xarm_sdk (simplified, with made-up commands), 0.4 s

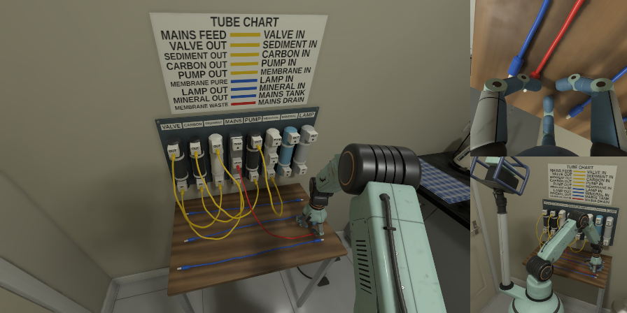R 465 -211 809, -7 -7 -100, 99 9 -8, 25, tips 0 -20 132, 18 11 133, -18 10 132. Base. Head -8 36. Camera 59 198 1547, 80 -11 -59, -14 -99 0
arm.set_servo_cartesian([465.1, -211.1, 809.1, -175.6, 3.4, 95.3])
arm.set_gripper_position(152)
arm.move_thumb(0.0, -20.4, 131.9)
arm.move_index(18.1, 10.5, 132.8)
arm.move_middle(-18.0, 10.3, 132.3)
base.move(0.0, 0.0, 0.0)
head.move(-8.1, 36.0)

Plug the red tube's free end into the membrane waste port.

arm.set_servo_cartesian([461.4, -201.6, 808.3, -176.1, 7.3, 104.9])
arm.set_gripper_position(158)
arm.move_thumb(0.0, -21.5, 132.4)
arm.move_index(18.0, 10.5, 132.9)
arm.move_middle(-18.2, 10.4, 132.4)
head.move(-8.0, 36.0)
